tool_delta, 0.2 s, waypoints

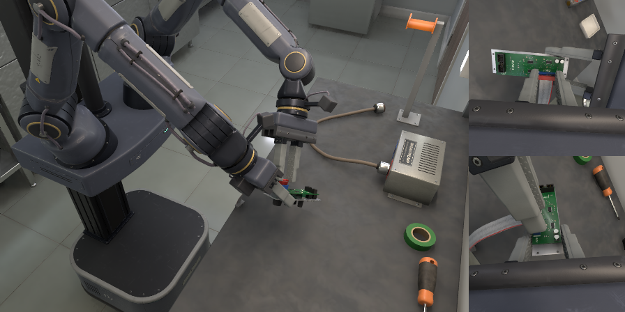R 90 586 503, 61 79 1, 54 -41 -74, 40. L 100 562 538, -12 70 -71, -81 -48 -33, 24. Camera 1576, 0 69 73, 100 0 0

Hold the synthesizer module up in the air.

R500500500500500500460 L501500502500502501476
